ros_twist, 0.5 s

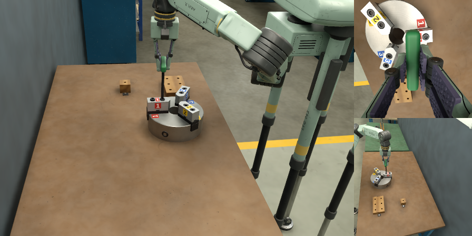R 597 -3 1070, 0 0 -100, 99 -13 0, 17. Base. Camera 745 1013 1544, -16 -82 -55, -99 16 5

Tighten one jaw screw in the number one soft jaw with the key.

twist: {linear: {x: 0.000, y: 0.000, z: -0.012}, angular: {x: 0.00, y: 0.00, z: -0.20}}
gripper: {position: 0.000}
cmd_vel: {linear: {x: 0.000, y: 0.000}, angular: {z: 0.000}}
